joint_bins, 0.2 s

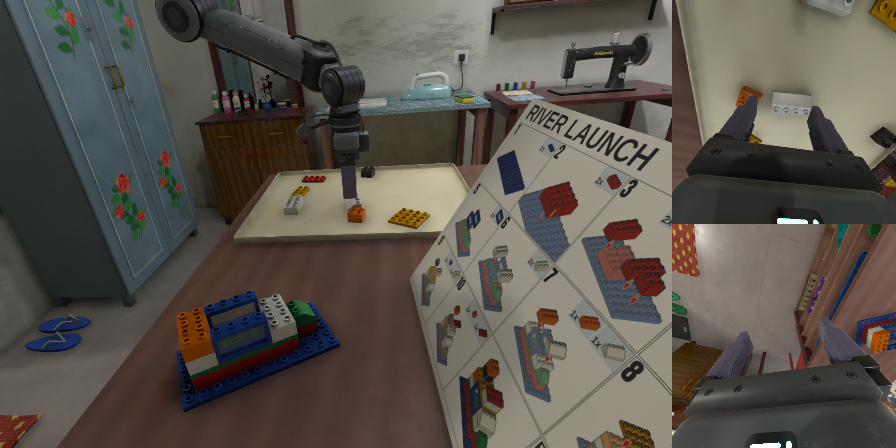R joints -22 4 -15 119 -15 -97 31, 280 -146 211, 0 0 -100, 0 100 0, 94. L joints -27 -12 54 95 -37 -65 48, 96 445 60, 0 0 -100, -92 39 -1, 71. Torso joints 662. Base. Camera 809 172 351, -85 28 -45, 35 93 -9

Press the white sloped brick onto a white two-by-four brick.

128 128 128 128 128 128 128 255 131 129 133 122 130 130 131 193 128 128 128 128
